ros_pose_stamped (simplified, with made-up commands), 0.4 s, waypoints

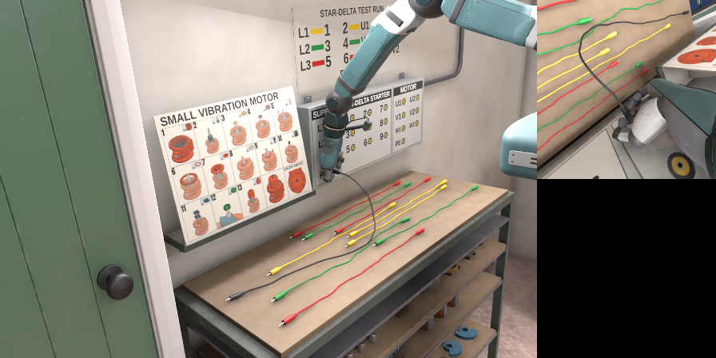R 670 39 1024, 33 -56 -76, -4 79 -61, 10, tips 19 30 106, 18 66 108, 6 44 66. Camera -184 1025 1472, 72 -61 -33, -66 -74 -9
pose: {position: {x: 0.6702, y: 0.0386, z: 1.0237}, orientation: {x: -0.072, y: 0.935, z: -0.312, w: 0.155}}
gripper: {position: 0.0098}
thumb: {thumb_x: 0.0194, thumb_y: 0.0300, thumb_z: 0.1065}
index: {index_x: 0.0178, index_y: 0.0656, index_z: 0.1075}
middle: {middle_x: 0.0065, middle_y: 0.0440, middle_z: 0.0657}

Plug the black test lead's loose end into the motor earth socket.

pose: {position: {x: 0.6589, y: 0.0443, z: 1.0307}, orientation: {x: -0.078, y: 0.934, z: -0.311, w: 0.157}}
gripper: {position: 0.0130}
thumb: {thumb_x: 0.0178, thumb_y: 0.0270, thumb_z: 0.1060}
index: {index_x: 0.0171, index_y: 0.0671, index_z: 0.1078}
middle: {middle_x: 0.0065, middle_y: 0.0437, middle_z: 0.0732}
